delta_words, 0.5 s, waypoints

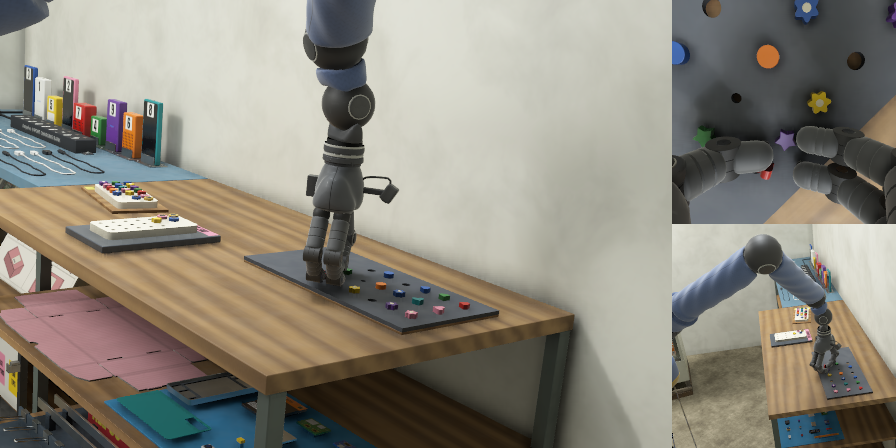R 30 412 1440, -1 100 0, -25 0 -97, 16, tips 0 -20 159, 15 19 160, -15 18 160. Base. Camera 429, 2 22 97, 100 -9 0

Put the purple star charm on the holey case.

R down 2 tipaway 0 close 7t500505500i500494500m500495500 B500500500
